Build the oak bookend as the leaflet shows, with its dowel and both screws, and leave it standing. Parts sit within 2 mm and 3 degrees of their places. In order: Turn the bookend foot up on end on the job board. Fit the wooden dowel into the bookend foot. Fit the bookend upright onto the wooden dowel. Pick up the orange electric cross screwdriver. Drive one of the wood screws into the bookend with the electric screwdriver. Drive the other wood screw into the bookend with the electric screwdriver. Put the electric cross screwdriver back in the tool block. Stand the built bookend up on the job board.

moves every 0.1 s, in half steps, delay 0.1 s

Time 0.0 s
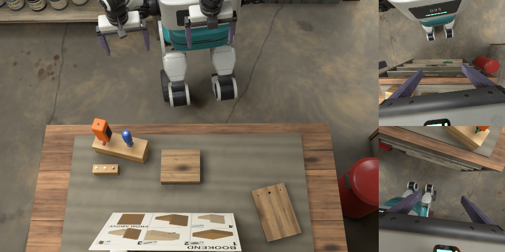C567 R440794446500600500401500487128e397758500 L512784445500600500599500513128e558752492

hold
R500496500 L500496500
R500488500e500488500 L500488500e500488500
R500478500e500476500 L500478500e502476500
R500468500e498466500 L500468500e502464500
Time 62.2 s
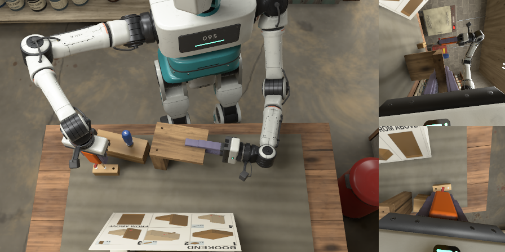C567 R417813352500600500404500527042e380750416 L490812364402500518500400500019e573827424

R500454500
R503450501
R500452500
R502450499
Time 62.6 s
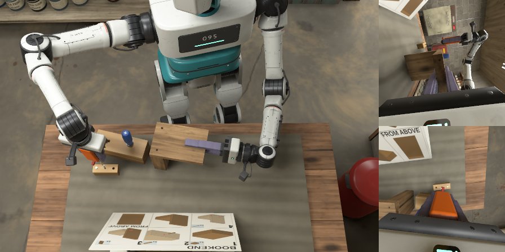C567 R417805352500600500404500527042e381747417 L490812364402500518500400500019e573827424

R517438500
R535428501e523462487
R560428500
R582434502
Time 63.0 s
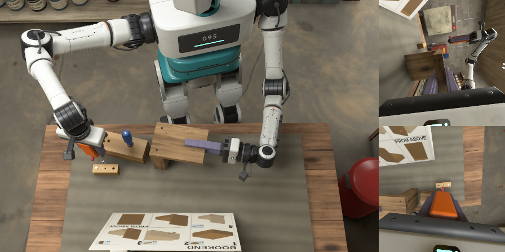C567 R421792352500600500404500527042e384741415 L490812364402500518500400500019e573827424

R595438508
R596440516
R592440526
R587440536
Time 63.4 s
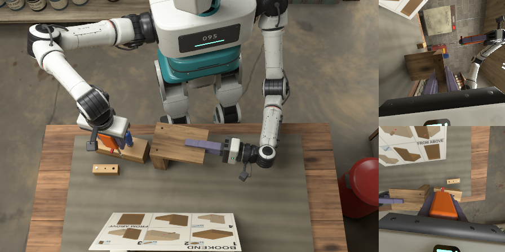C567 R440778353499600500404499527042e395728410 L490812364402500518500400500019e572827424

R582440549e536462503
R575440559
R568444568
R564458574
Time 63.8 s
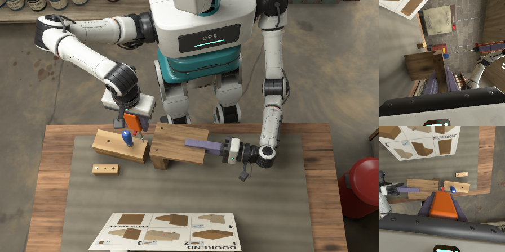C567 R459765363499600500404499527042e404718411 L490812364402500518500400500019e572827424

R548504563
R533548545
R516558524
R506544509
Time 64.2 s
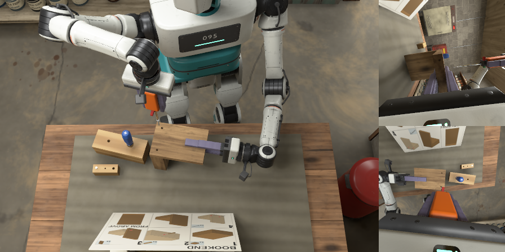C567 R470766377499600500404499527042e407714414 L490812364402500518500400500019e573827424

R501522502
hold
R499500498
hold
